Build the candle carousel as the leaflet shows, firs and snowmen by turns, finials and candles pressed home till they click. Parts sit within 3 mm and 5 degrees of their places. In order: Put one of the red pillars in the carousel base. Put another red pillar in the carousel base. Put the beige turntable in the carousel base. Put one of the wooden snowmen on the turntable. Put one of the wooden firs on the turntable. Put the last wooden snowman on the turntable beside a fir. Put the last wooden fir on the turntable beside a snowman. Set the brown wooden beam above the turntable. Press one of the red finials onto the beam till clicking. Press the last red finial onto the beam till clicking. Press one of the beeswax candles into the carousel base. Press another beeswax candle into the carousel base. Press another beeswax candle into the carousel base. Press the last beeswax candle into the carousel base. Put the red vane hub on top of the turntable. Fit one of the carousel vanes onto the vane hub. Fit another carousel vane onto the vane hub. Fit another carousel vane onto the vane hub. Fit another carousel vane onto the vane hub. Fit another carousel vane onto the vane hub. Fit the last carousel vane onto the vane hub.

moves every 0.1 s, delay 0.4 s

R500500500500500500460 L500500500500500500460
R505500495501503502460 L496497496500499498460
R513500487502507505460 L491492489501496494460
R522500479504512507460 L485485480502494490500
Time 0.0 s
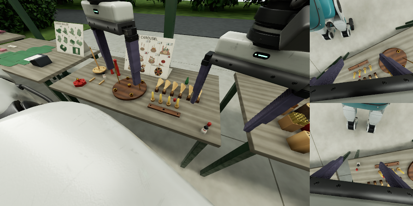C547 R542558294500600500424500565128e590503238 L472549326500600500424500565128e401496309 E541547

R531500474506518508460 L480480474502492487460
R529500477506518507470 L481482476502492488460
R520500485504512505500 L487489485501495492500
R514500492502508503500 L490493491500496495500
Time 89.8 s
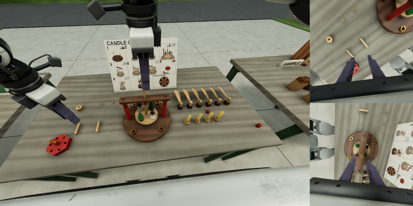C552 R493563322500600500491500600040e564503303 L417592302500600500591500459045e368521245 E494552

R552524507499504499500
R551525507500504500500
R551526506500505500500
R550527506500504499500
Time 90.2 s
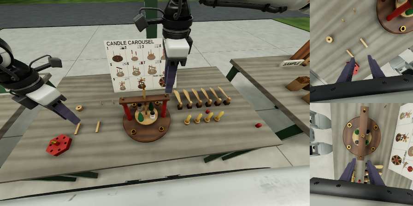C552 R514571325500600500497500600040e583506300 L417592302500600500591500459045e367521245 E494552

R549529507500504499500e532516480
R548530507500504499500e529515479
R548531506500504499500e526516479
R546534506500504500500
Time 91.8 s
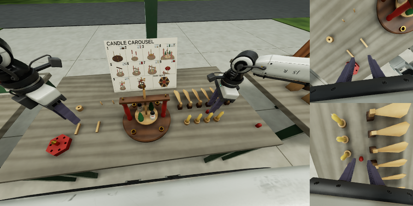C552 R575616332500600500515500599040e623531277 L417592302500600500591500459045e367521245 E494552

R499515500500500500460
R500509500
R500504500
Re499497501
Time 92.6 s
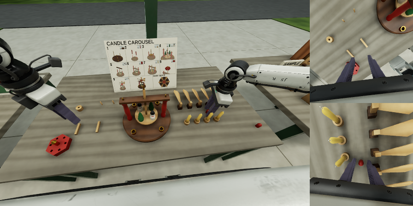C552 R574625332500600500515500599028e622534279 L417592302500600500591500459045e367521245 E494552

hold
R497488499
R491476498
R478467497
R466462496500500500500
R459460494
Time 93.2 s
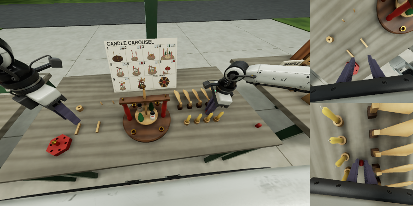C552 R574625332500600500515500599017e621533280 L417592302500600500591500459045e367521245 E494552

R455460493e479478519
R453460493
R452462493
R452463493
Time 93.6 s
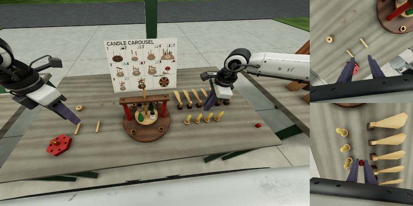C552 R565611331500600500515500599017e620529282 L417592302500600500591500460045e367521245 E494552

R452464494
R450466493
R450468493
R455474494e462481511
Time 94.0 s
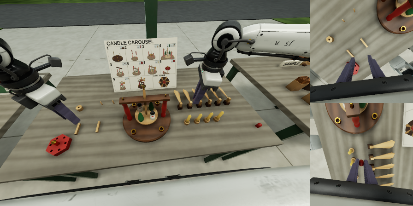C552 R544593328500600500515499599017e609519291 L417592302500600500591500459045e367521245 E494552

R462483495e468485508
R476497497
R489508498
R497508500
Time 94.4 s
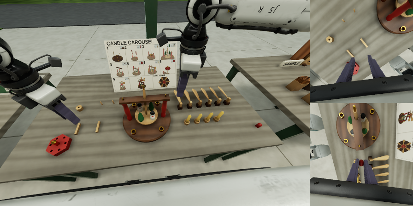C552 R522578325501600500515500599017e592511299 L417592302500600500591500459045e367521245 E494552

hold
hold
hold
R500502500
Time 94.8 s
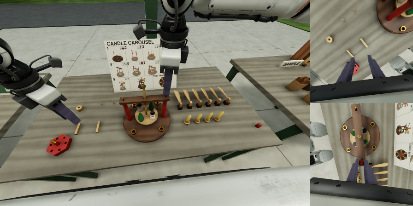C552 R510575323501600500515500599017e582508301 L417592302500600500591500459045e367521245 E494552

R500504500
R500504501
R500504501
R500504501
R500505500
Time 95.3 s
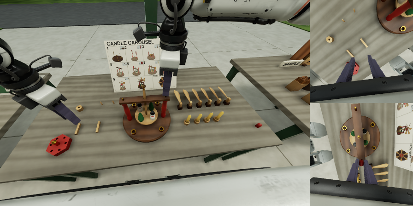C552 R510576323500600500515500599017e582508302 L417592302500600500591500459045e367521245 E494552

R500505500
R500505500
R500506500
R500506500
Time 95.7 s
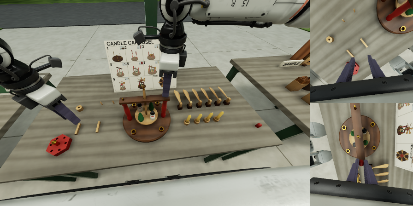C552 R510578324500600500515500599017e582509302 L417592302500600500591500460045e367521245 E494552

R500505500
R500507500
R500509500
R500500501
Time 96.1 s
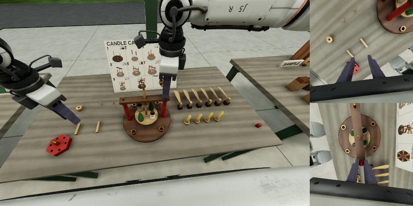C552 R510581323500600500515500599017e582510302 L417592302500600500591500459045e367521245 E494552

hold
R500500500
hold
hold
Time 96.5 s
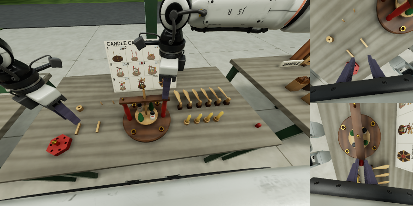C552 R510581324500600501515499599017e582511303 L417592302500600500591500460045e367521246 E494552

hold
R500500500499500500512 L488492499
R500498500 L474486497
R500487500 L459491496
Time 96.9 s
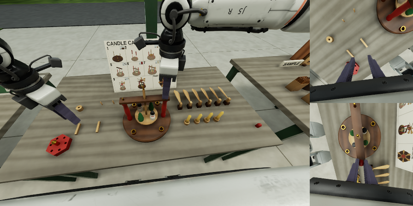C552 R510581323500600500515500599017e582511302 L417592302500600500591500459045e367521245 E494552

R502477500 L449499495
R511482498 L456508495
R522492498500500500512 L471513497
R539502496 L486509499
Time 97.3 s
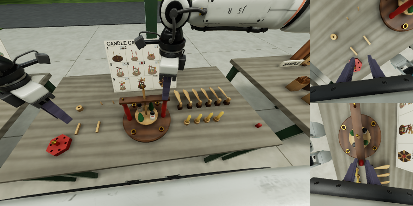C552 R510580323500600499515501599029e582511303 L409589301500600500591500459045e366522241 E494552

R551508495
R557513494e548511475
R558515494 L500500500
R557516494500500499500
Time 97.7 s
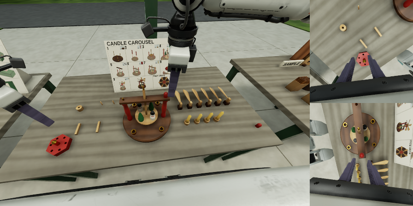C552 R517574323500600500515500599041e587508300 L392592299501600500591499459045e363529230 E494552

R557517494
R557518494
R557518494
R557518494
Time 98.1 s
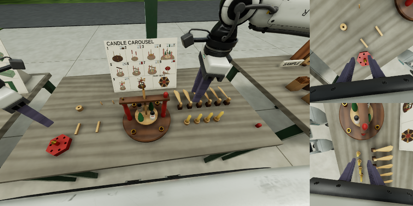C552 R543580320499600500515500599041e608514289 L392592299500600500591500459045e363529230 E494552

R557519494
R557520494
R556520494
R556520494
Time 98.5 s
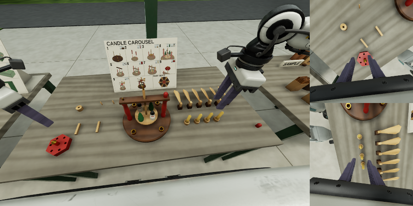C552 R568588317500600500515500599041e625524273 L392592299500600500591500459045e363529230 E494552

R556521495
R555522495
R554523494
R554524494
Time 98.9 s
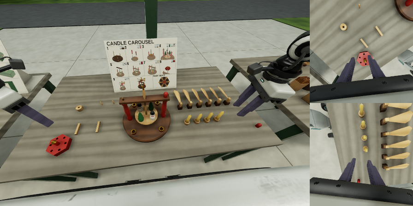C552 R593597315500600500515500599041e634532254 L392592299500600500591500460045e363529230 E494552

R550524495501500500500e501507484 Le499500500
R538522497e500506490
R524518499
R511511499
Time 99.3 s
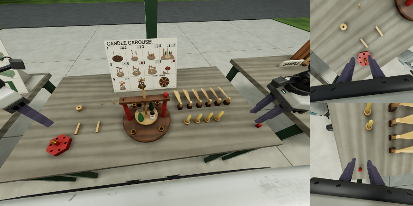C552 R618607312500600499515501599041e637537241 L392592299500600500591500460045e363529230 E494552

R503503500
R500500500500500499500
hold
R499501500
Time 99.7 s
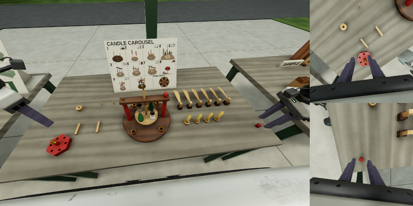C552 R633616310499600500515500599041e637539236 L392592299500600500591500459045e363529230 E494552

R498510500
R498519501
R499519501
R499515500500500500460
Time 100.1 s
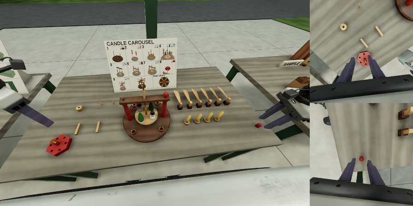C552 R633616310500600500515500599041e637539236 L392592299500600500591500460045e363529230 E494552

R500509500
hold
R500501500
hold
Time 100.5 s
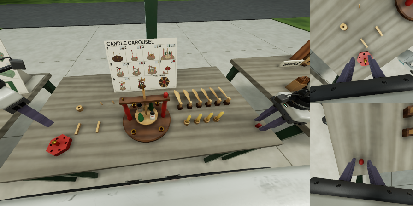C552 R633623311500600500515500599041e637539237 L392592299500600500591500459045e363529230 E494552

hold
hold
hold
R496491500
R489481501
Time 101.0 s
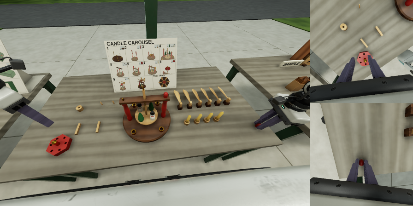C552 R633625311500600500515500599017e637539238 L392592299500600500591500459045e363529230 E494552

R476474502
R463471502
R454469502
R450468502
R448469502
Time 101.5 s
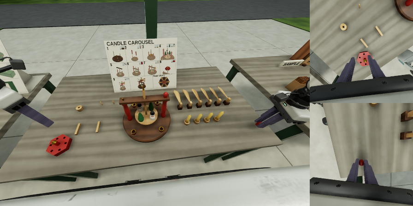C552 R629620311500600500515500599017e637539237 L392592299500600500591500460045e363529230 E494552

R447471502
R447472503
R447472503e491484533
R447473502e488478535
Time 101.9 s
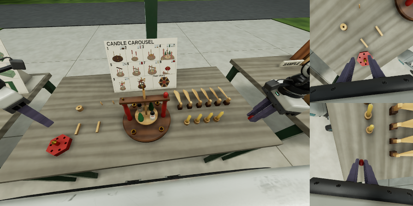C552 R608605312501600500515499599017e637537241 L392592299500600500591500459045e363529230 E494552

R447474502e484479538
R446474503e480478539
R445475503
R445475503
